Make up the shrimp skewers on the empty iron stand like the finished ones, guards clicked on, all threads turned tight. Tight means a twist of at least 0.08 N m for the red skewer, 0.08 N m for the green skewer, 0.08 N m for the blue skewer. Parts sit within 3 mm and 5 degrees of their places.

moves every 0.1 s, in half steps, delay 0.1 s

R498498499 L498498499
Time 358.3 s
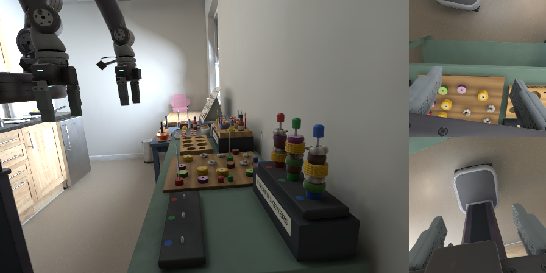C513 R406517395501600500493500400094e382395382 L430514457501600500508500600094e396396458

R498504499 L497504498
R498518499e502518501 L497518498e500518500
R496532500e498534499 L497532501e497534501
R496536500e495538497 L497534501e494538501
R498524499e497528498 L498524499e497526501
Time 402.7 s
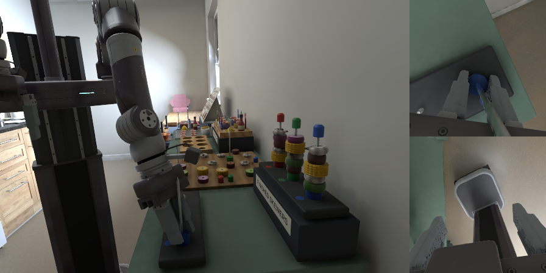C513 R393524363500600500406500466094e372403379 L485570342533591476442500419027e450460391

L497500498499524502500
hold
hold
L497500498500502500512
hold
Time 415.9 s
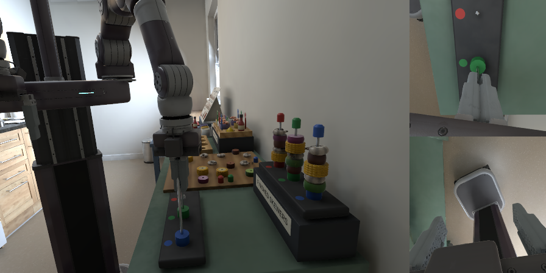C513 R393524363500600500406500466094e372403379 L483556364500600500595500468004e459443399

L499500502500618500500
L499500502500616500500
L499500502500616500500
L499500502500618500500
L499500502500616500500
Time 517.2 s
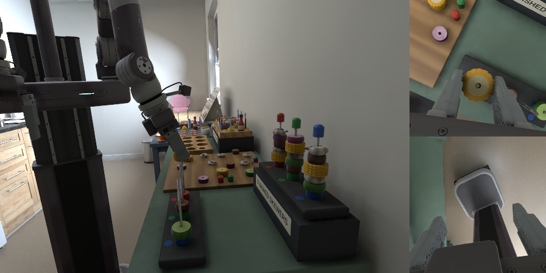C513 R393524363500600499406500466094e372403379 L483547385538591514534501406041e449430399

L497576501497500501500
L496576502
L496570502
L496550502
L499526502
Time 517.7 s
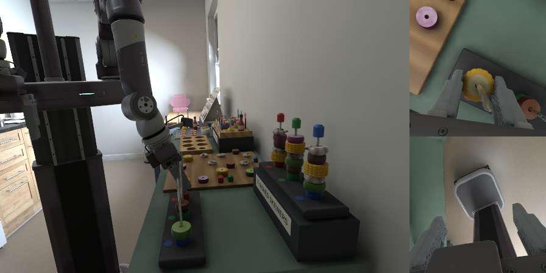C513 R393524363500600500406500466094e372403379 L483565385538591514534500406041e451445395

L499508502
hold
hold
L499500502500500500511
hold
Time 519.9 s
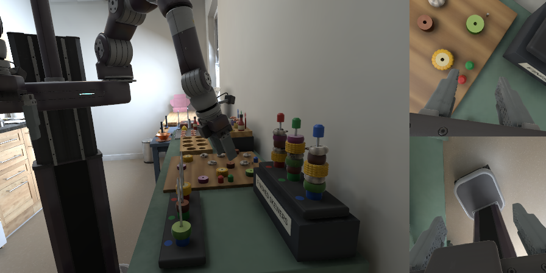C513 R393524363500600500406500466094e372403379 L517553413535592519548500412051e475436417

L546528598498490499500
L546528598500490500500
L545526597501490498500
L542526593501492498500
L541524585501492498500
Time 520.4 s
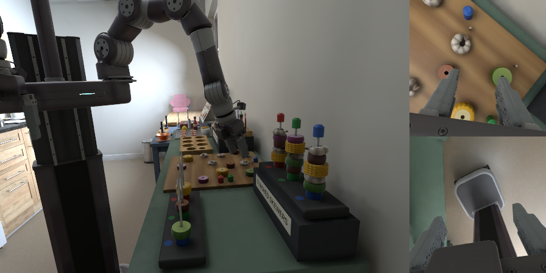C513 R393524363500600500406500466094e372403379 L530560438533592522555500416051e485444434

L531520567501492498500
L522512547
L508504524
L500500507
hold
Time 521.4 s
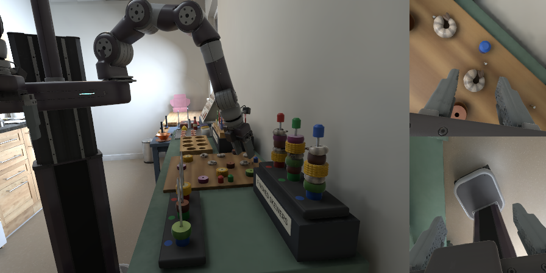C513 R393524363500600499406500466094e372403379 L536566449533592524559500419051e489449441

L497534501
L497526501
L497514501
L498504499
hold
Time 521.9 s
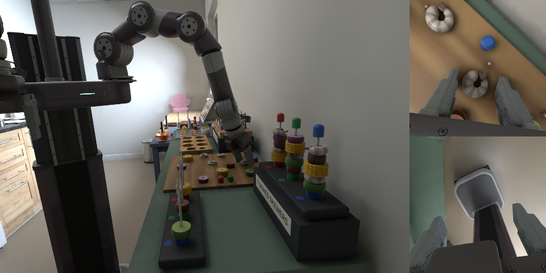C513 R393524363500600499406500466094e372403379 L536573449533592524559500419051e490456441

hold
L497498501500500500481
hold
hold
hold
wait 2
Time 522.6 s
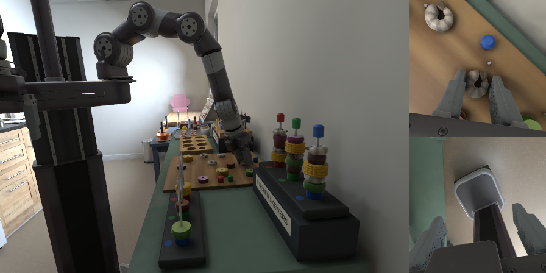C513 R393524363500600499406500466094e372403379 L536573449533592524559500419035e490457441

hold
hold
L496498500
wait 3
L495480497
Re499500502 L492460490e498462492
Re498500503 L484440473501504498500e490442479
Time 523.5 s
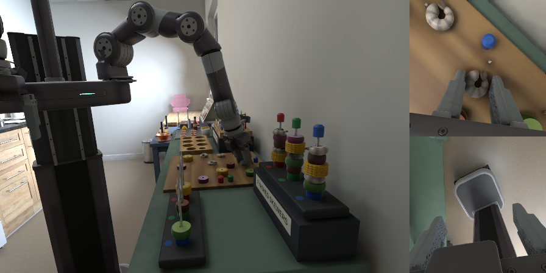C513 R393524363500600499406500466094e372403379 L535572449533592524559500419035e490455441

L474430452
L464430434500506500500
L457436423500506500500
L455442414500506500500
L453450413500506500500
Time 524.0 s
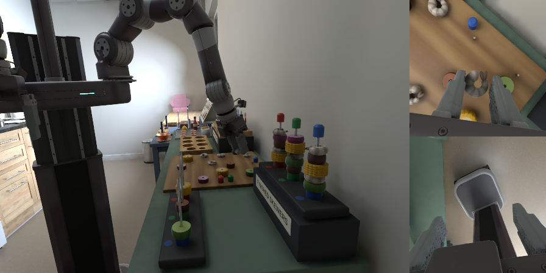C513 R393524363500600499406500466094e372403380 L528556435535591522555500417035e484439432

L453454411499508502500
L451456409499506502500
Re506498494 L451458409500506500500e474480469
L450458407500508500500
L450458407502508501500
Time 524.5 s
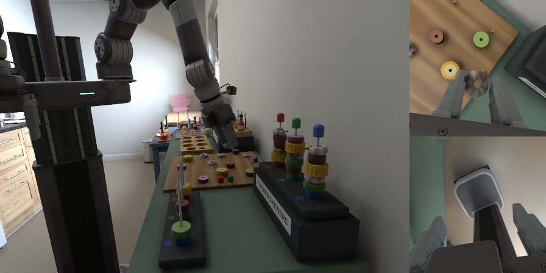C513 R393524363500600500406500466094e372403379 L516544412536591520550500414035e472429418

L451460405500506500500
L450466404500506500500
L450470404499508502500
L448474403499508502500
L450480404500508500500
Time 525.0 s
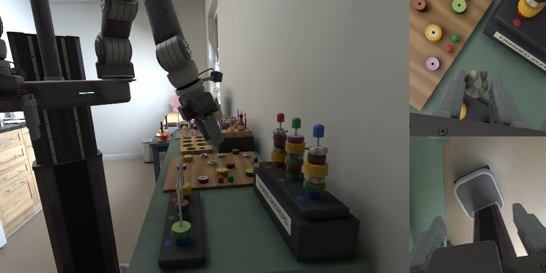C513 R393524363500600499406500466094e372402379 L501534384537591518544500410035e456424404

L449486401500508500500
L450490399499506502500
L447498400499506502500
L448504403498508499500
L450508407498508499500
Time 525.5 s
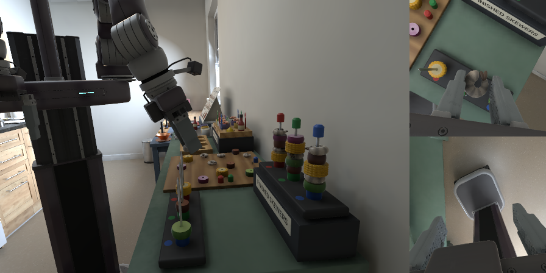C513 R393524363500600499406500466094e372402379 L489532361537591517539501408035e448428394

L454510412498506499500
L465510432499506502500
L475508453
L488504478
L497500493
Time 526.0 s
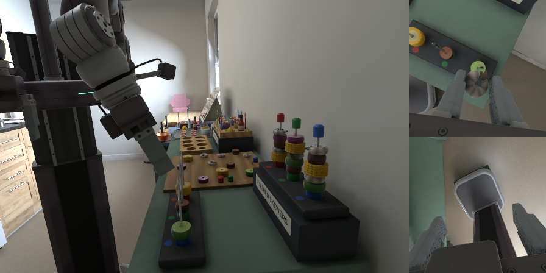C513 R393524362500600500406500466094e372402379 L478534341538591515534501406035e441440386

L501498503498500499500
hold
hold
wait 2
L501498503
L502498504
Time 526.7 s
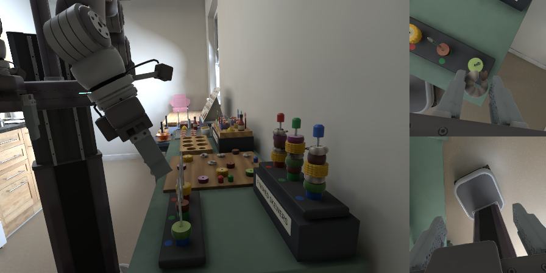C513 R393524363500600500406500466094e372402379 L478534340538591514534500406035e440440385

hold
hold
hold
L510500506
L524500511
L529500514
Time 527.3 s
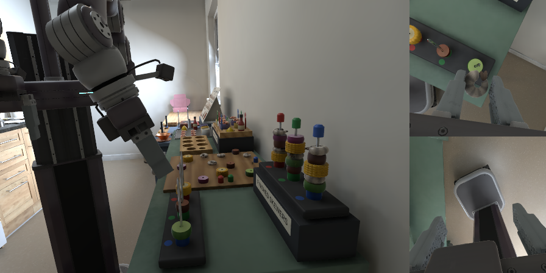C513 R393524363500600500406500466094e372402379 L479534341538591514534500406035e441440385

L526502512500502500500
L518504509
L508506505
L502510504
L498514503
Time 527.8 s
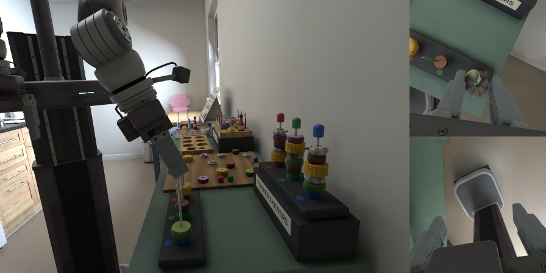C513 R393524363500600500406500466094e372402379 L485536343538591514534500406035e444441386

L499520502
L499530502
L499556502
L498580503
L498596503
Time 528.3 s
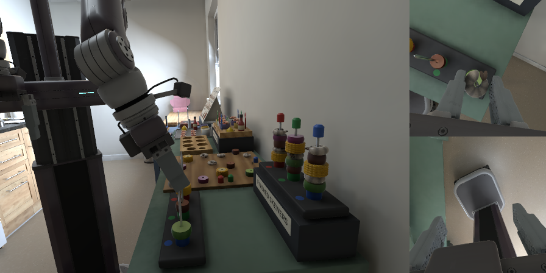C513 R393524363500600500406500466094e372402379 L485544343538591514534500406035e445447385

L499594502
L499564502
L498530503
L499508502497500501500
hold
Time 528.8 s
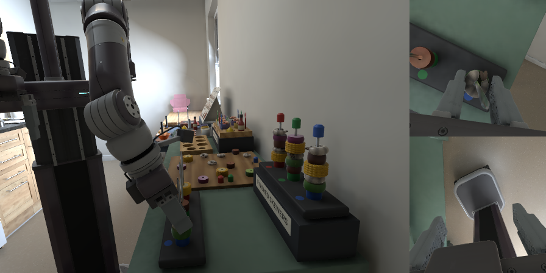C513 R393524362500600500406500466094e372402379 L485563343538591514534500406035e446463383

hold
hold
L499500502500500500513
hold
hold
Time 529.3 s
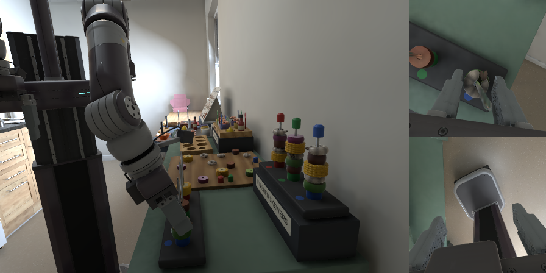C513 R393525363500600500406500466094e372402379 L485563343538591514534500406048e446464383

hold
hold
L498498503
hold
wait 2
L501478503
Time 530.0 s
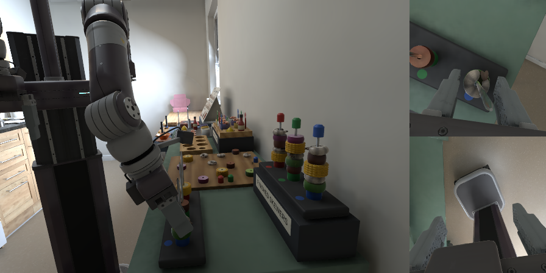C513 R393524363500600500406500466094e372402379 L485563343538591514534500406048e446463383

L502456504
L506426506
L512406510500500500504
L527398522502498501500
L544406535
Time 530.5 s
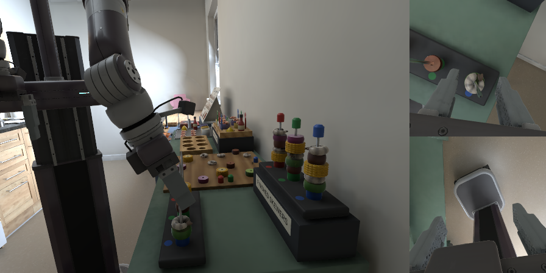C513 R393524363500600500406500466094e372402379 L487547344538591513534499406052e446451384

L565432551
L580462565500498500500
L581488578500496500500
L574502588
L565508596501496498500
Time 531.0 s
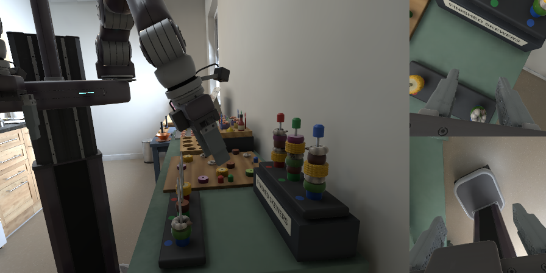C513 R393524363500600500406500466094e372402379 L506536359537592514536500407052e456437394

L557512600
L549516602500498500500
L546518603500498500500
L542518605500496500500
L539520606
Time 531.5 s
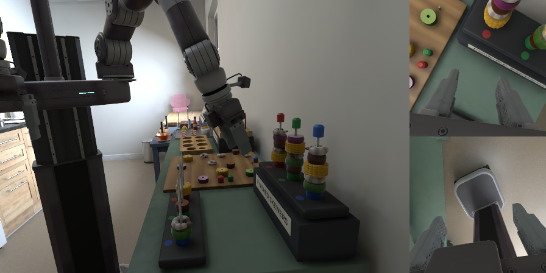C513 R393524363500600500406500466094e372402379 L521540386537592515538500407052e468433406

L537524606
L536528604501498498500
L535536601501496498500
L533544597
L529556585500498500500
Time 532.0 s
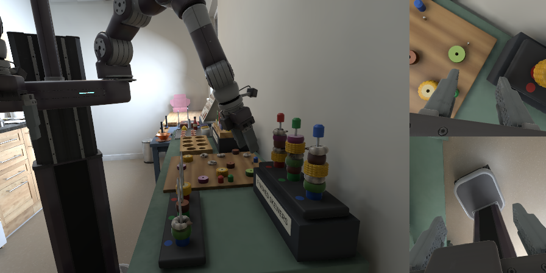C513 R393524363500600500406500466094e372402379 L532548413537592516540500408052e478435420

L522566569500498500500
L513562544
L504546519
L500524504
hold
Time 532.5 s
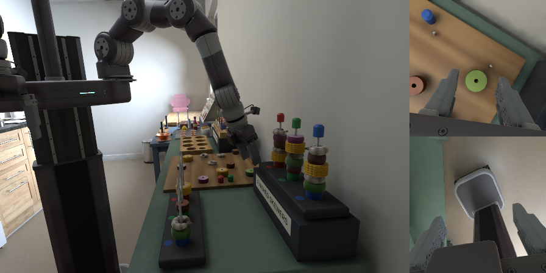C513 R393524363500600499406500466094e372402379 L536563425536592516541500409052e486448429

hold
hold
L500498500
hold
L498506499
L497520498501498498500
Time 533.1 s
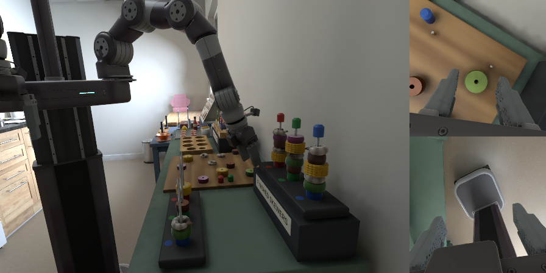C513 R393524363500600499406500466094e372402379 L537564425537592516541500409052e486450428

L496532500
L497536501
L497532501
L497520501
L498508499
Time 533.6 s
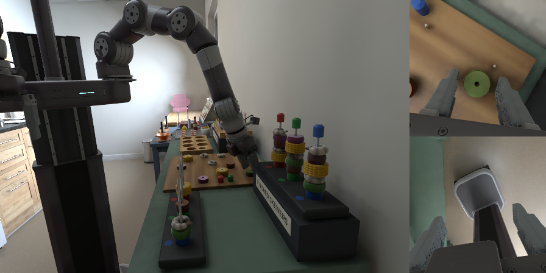C513 R393524363500600499406500466094e372402379 L537572425537591517542500409052e486457428

hold
hold
L497498501500500500482
hold
hold
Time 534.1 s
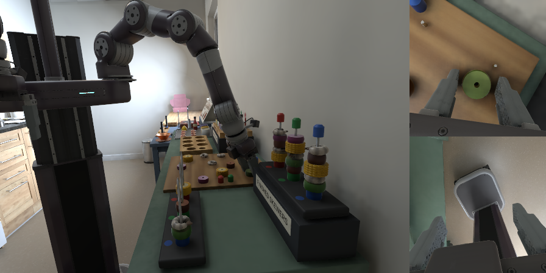C513 R393524363500600499406500466094e372402379 L537573425537591517542500409037e486459428

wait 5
L496498500
hold
hold
hold
L492482495
L484464488
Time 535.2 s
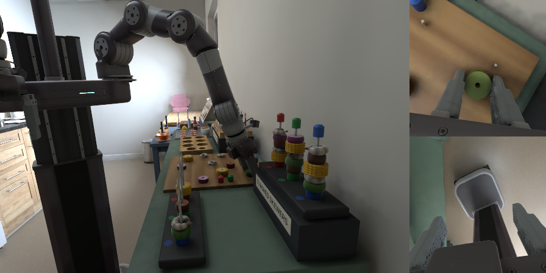C513 R393524363500600499406500466094e372402379 L536573425537591517542500409036e486459427

L471446472500502500500
L456438458
L446432444500502500500
L440432438500504500500
L438436434
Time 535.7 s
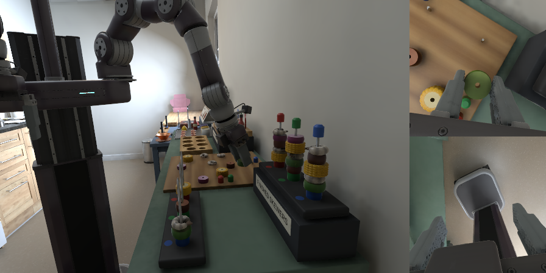C513 R393524363500600500406500466094e372402379 L525557413538591516540500408036e477442420

L438438434
L436440433499502502500
L435442430
L434446429502504501500
L432452428
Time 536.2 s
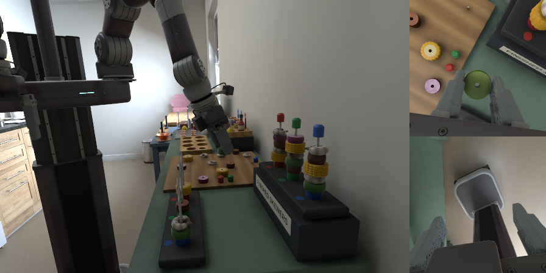C513 R393524363500600499406500466094e372402379 L509542395538591515538500407036e463429410

L430458424500502500500
L428464423499502502500
L428474423499504502500
L427482420
L429490422500502500500
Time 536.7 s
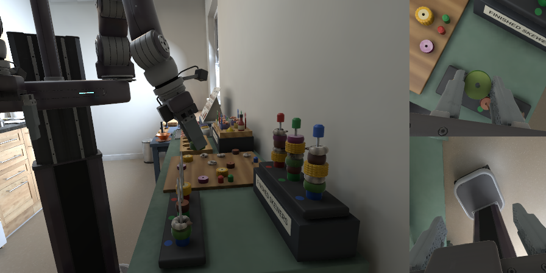C513 R393524363500600499406500466094e372402379 L492534377538591514536500407036e452424403

L434498429500502500500
L447504445
L464506463499502502500
L483502482
L493500496
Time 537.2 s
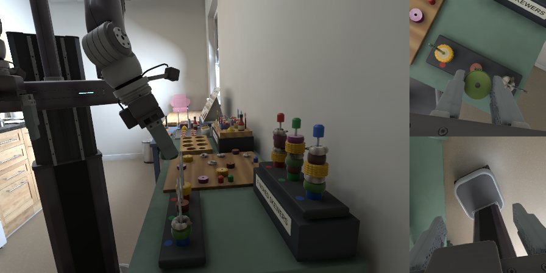C513 R393524362500600500406500466094e372402379 L478534362538591514534500406036e442427395

hold
hold
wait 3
L501498503
hold
hold
